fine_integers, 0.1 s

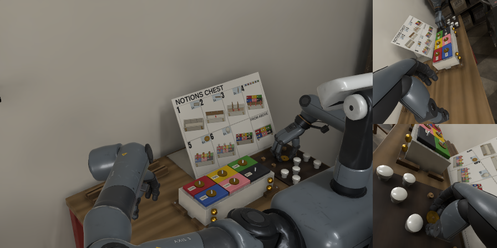R 582 -407 24, 0 0 -100, 36 93 0, 25, tips 17 25 123, 25 68 125, 6 67 125, -13 41 62. L 438 260 209, 1 0 -100, -52 85 0, 66, tips 17 -6 124, 27 -88 125, 6 -88 125, -13 -40 67. Base. Camera -333 623 936, 73 -47 -50, -54 -84 0
58224,-40672,2432,5717,30850,-5,2534,1666,2545,12332,2542,6791,12459,560,6666,12451,-1323,4052,6194,43823,26001,20928,-8503,30179,-29,6553,1664,-565,12377,2729,-8776,12504,560,-8760,12453,-1311,-4029,6652,0,0,0

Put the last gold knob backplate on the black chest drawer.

58236,-40674,2516,5715,30847,-1,1077,1753,3145,12243,2549,6440,12398,560,6567,12380,-1321,4150,6092,43845,25988,20941,-8504,30180,-27,6579,1682,-574,12376,2779,-8845,12500,560,-8759,12455,-1317,-4028,6663,3,0,1
